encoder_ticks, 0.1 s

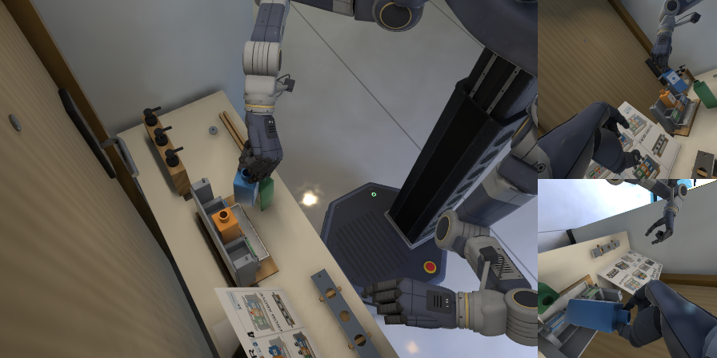R joints 48 83 -82 102 87 -53 -61, 528 -85 276, 62 1 -78, -15 98 -11, 9, tips 15 30 124, 16 63 125, 6 45 63, -10 43 56, -22 42 51. L joints 20 18 29 112 67 -104 -54, 438 264 254, 44 -37 -82, -63 53 -57, 26, tips 15 -19 124, 15 -75 125, 6 -43 74, -10 -41 66, -21 -39 60. Torso joints 630. Base. Camera 707 345 1058, -23 -44 -87, -87 49 -1
2594,2993,1113,3212,3033,1448,1356,9,15,30,124,16,63,125,6,45,63,-10,43,56,-22,42,51,2275,2254,2375,3327,2813,864,1430,26,15,-19,124,15,-75,125,6,-43,74,-10,-41,66,-21,-39,60,630,0,0,2048

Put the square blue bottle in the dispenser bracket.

2586,2954,1153,3099,3194,1360,1048,0,18,47,119,18,47,120,6,45,63,-11,42,56,-21,41,52,2275,2254,2375,3327,2813,863,1430,26,15,-18,124,14,-76,125,6,-43,75,-10,-41,66,-21,-39,60,630,0,0,2048
